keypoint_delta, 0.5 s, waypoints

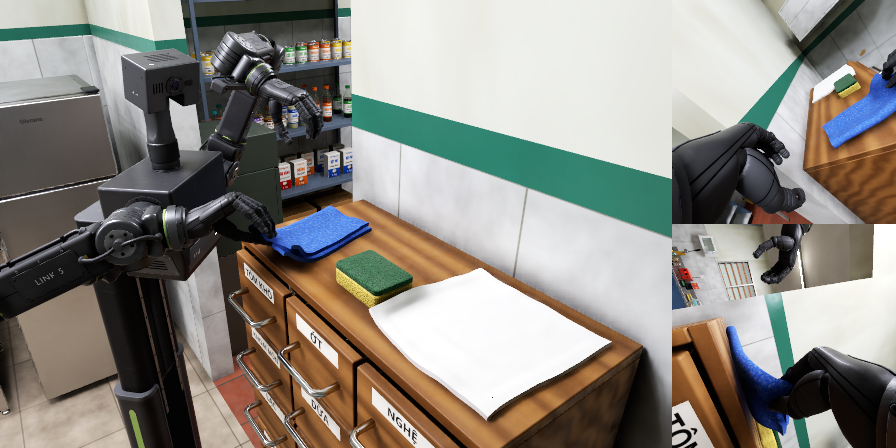R -110 340 672, 86 49 -12, 48 -73 48, 0, tips 13 30 106, 21 42 106, 3 42 105, -11 38 103, -23 40 92. L -76 264 925, 27 95 -14, -83 31 46, 40, tips 13 -13 104, 18 -65 105, 3 -65 106, -11 -66 102, -24 -67 92. Camera 382, -1 44 90, 100 2 0

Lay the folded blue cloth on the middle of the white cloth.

R602355552502486477502484475t500517494i496489496m500498499r500501500l500500500 L501500500497502501504499497t500500500i500501500m500500500r500501500l500500500
